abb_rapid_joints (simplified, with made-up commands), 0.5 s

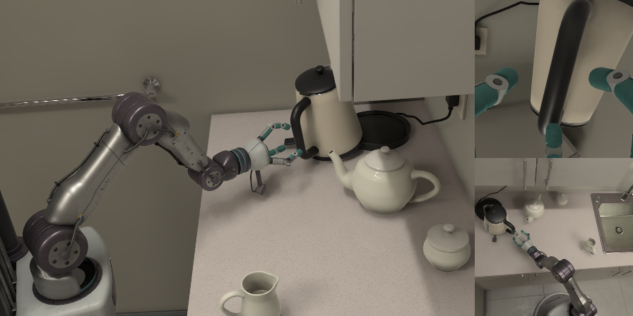R joints -18 43 111 -60 -75, 616 177 105, 95 30 -8, -27 93 25, 61, tips 0 -38 124, 32 19 123, -33 19 123. Torso joints 577. Camera 206 -1058 913, 19 82 -54, 96 -28 -9
MoveAbsJ [-17.5,43.3,110.8,-59.6,-75.5], v10, fine, tool0;
g_MoveTo 61.4;
Set_thumb [0.0,-37.5,123.6];
Set_index [32.1,18.5,123.0];
Set_middle [-32.6,18.8,123.2];
Set_torso [577.3];

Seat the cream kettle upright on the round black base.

MoveAbsJ [-18.2,45.1,111.1,-65.1,-86.6], v50, fine, tool0;
g_MoveTo 61.6;
Set_thumb [0.0,-36.7,123.6];
Set_index [31.9,19.0,123.0];
Set_middle [-33.1,19.0,123.1];
